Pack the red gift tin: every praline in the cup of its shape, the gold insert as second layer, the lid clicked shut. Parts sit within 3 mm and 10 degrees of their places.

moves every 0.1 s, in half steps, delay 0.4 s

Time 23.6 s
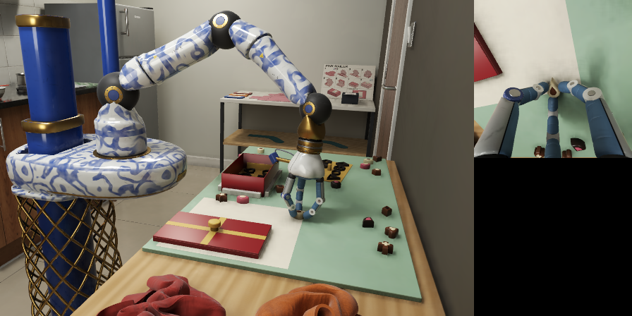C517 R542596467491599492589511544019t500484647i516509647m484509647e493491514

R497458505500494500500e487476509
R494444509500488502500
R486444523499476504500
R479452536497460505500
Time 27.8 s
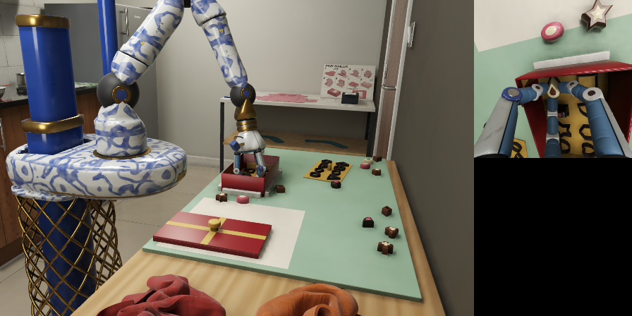C517 R517595510516596478448527581019t500483646i515509647m484508646e466465533

Rt500497500i502501500m498501500
Rt500497500i503502500m497501500
Rt500496500i503502500m497502500
hold
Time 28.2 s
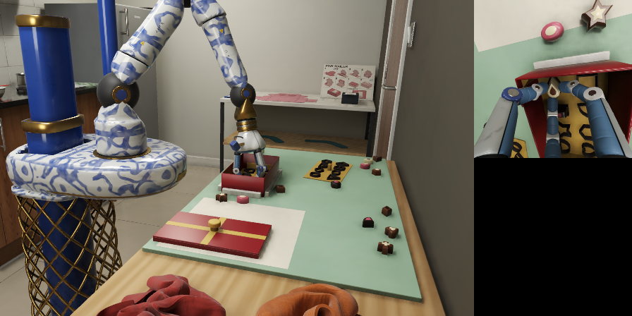C517 R517595510516596478448527581021t500482647i517510647m483509647e466465533

hold
Rm500501500
R500490500e493496504
R500472500
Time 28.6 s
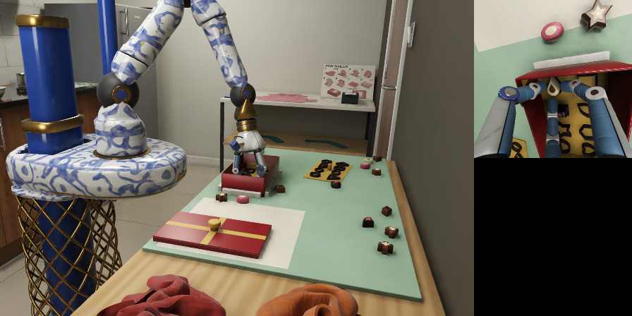C517 R517595510516596478448527581028t500478647i519511647m480510647e466465533

R500452502
R498436500
R485438486506512501500
R459456464514530501500
R436480442520544503500
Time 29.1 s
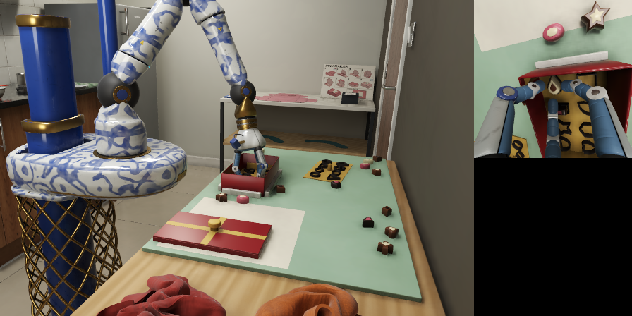C517 R517592510516596478448527581030t500477647i520512647m480512647e464463533

R418500429523554506500
R420522432525558508500
R439542446522558509500
R463548466518548510500e547520476
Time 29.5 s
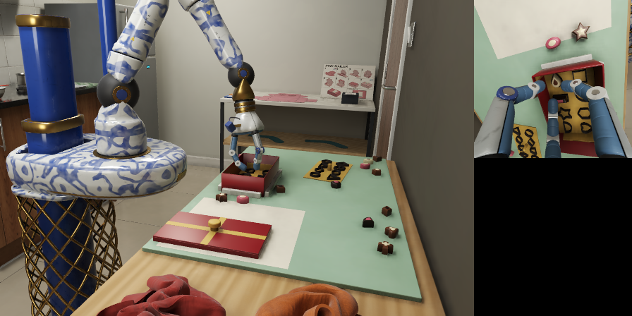C517 R513580507514597482456523587030t500477647i520512647m480512647e453456526

R483540484510528509500
R495524495503512503500
R500510500
hold
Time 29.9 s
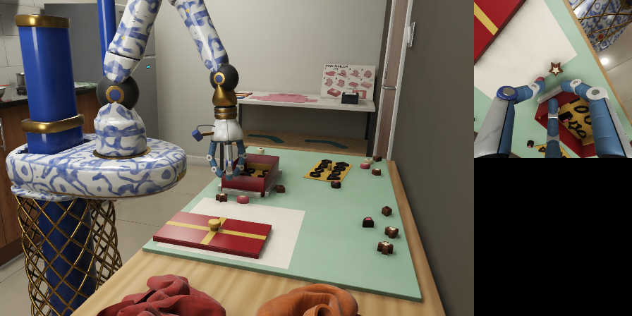C517 R498583495506600494490507599030t500477647i520512647m480512647e451455515

R500500500
hold
R500502500t500498500i502501500m498501500
R500508500
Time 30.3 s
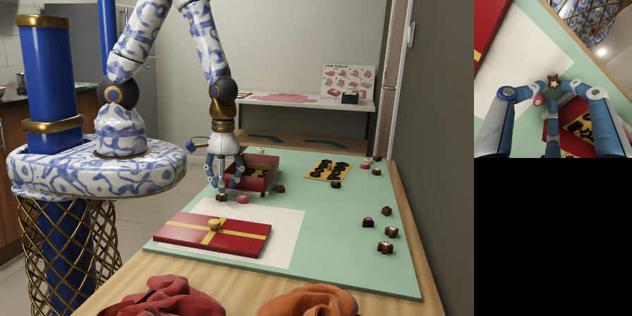C517 R495590492501600500509500600030t500477647i520512647m480512647e458458513

R500516500t500498500
R498522500500500502500
R498522500
R500520500
R500514500
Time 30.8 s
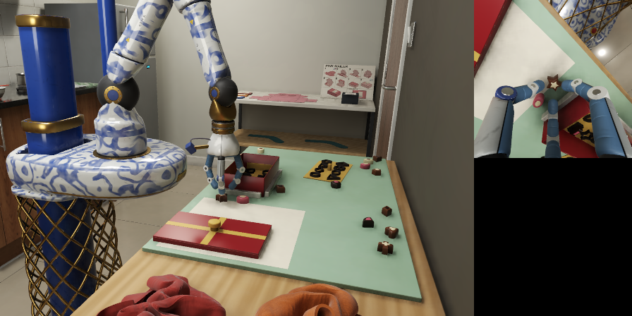C517 R495591492501600500508500600032t500476647i521512647m479512647e459458513

hold
hold
hold
R500500500t500505500i496497500m504497500
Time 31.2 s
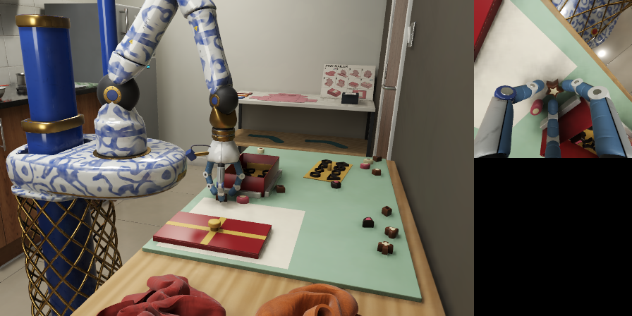C517 R494596492500600500508500600034t500475647i522513647m478513647e463461512

hold
Rt500505500i496497500m504498500
Rt500505500i495497500m505498500
Rt500505500i495498500m505498500
Rt500503500i499500500m505497500
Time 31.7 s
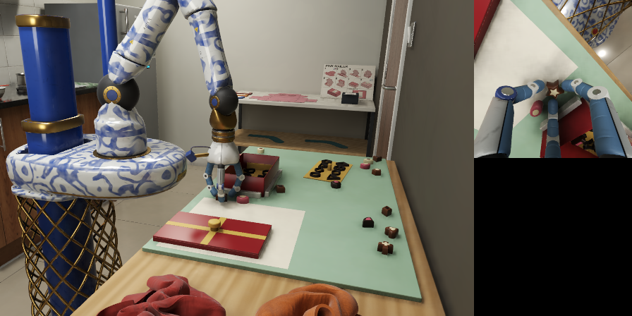C517 R494597492501600500508500600030t500477647i520512647m479512647e464461512

Rt500503498i496498498m503498498
Ri495497497m503498498
R500494500m502500498
R500484500i496497498
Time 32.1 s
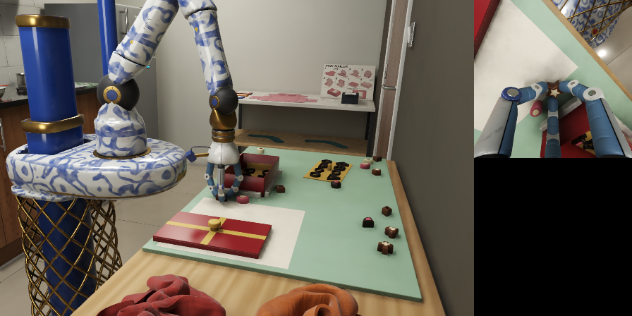C517 R494597492501600500508500600022t500482647i517510648m483509647e464461512

R501464502
R506442508500498500500
R519428525499494498500i496497498
R534430549499488498500
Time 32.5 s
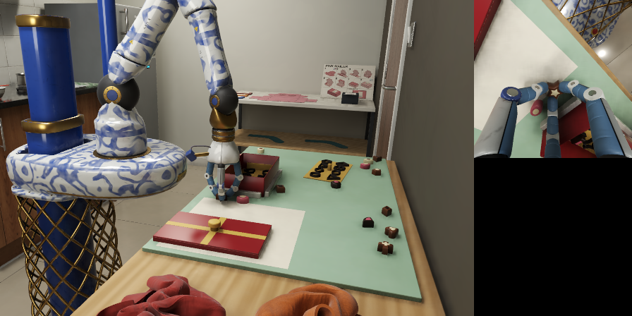C517 R494596492501600500508500600020t500482646i517510647m484508646e463461512

R549442569497484497500
R563462583497482495500
R567480592499482494500
R566494594499482494500e525512541
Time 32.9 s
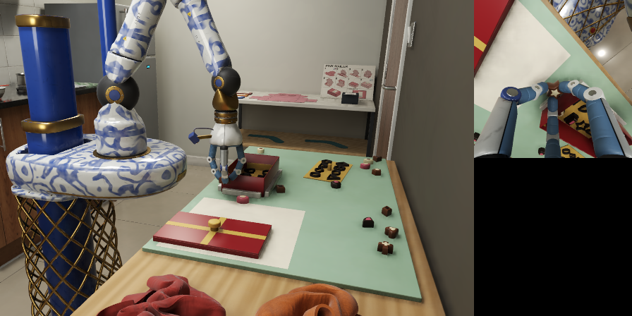C517 R497583496502600499505501600020t500483646i517510647m484508646e453456515

R565508591499482494500
R565524591497482493500
R554540575499484494500i496496498m502501500
R538556554501486494500
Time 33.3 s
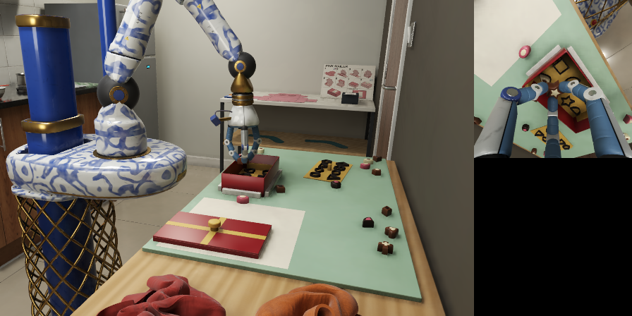C517 R510576514505600498492503600020t500483646i517510647m484508646e450455521

R522558530501490496500
R509550513
R502536500
R499524498
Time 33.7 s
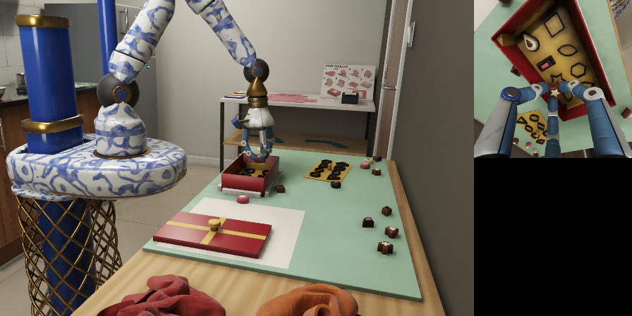C517 R522582531509600497480505598020t500483646i517509647m484509646e459460531

R498514500
hold
hold
hold
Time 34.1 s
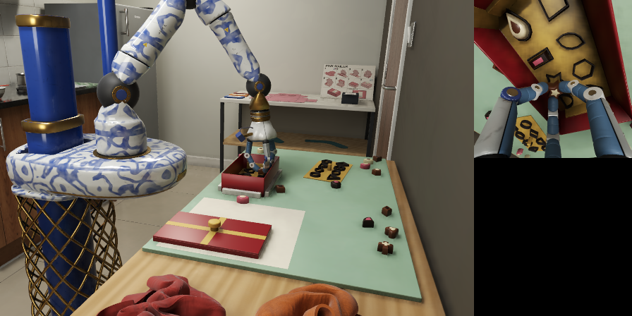C517 R525592534510599497477505597020t500483646i517509647m485509646e467466534

R500500498500506500500
R500502498500512500500
R500504498
R500506500
R500506500
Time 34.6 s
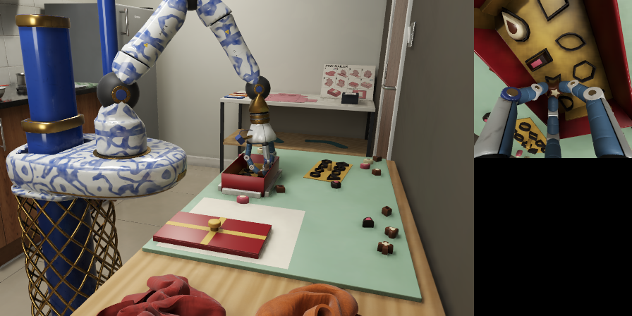C517 R524593534511599497477505597020t500483646i517509647m485509646e468466534

R500506500
hold
hold
R500500500
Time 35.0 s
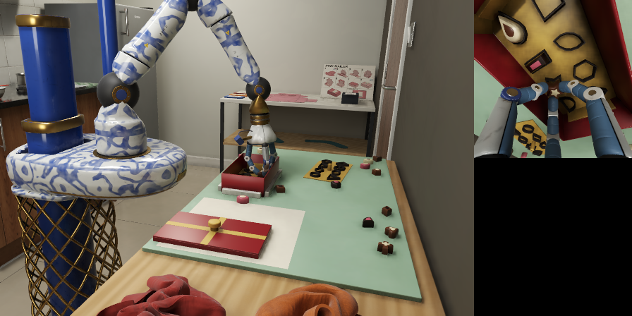C517 R525594534510599497482505598020t500483646i517509647m485509646e468467535

hold
Rt500501500i497498499
Ri499499500m501500500
Rt500499500i501500500m499500500
Rt500499500i501501500m499501500
Rt500498500i502501500m498502500
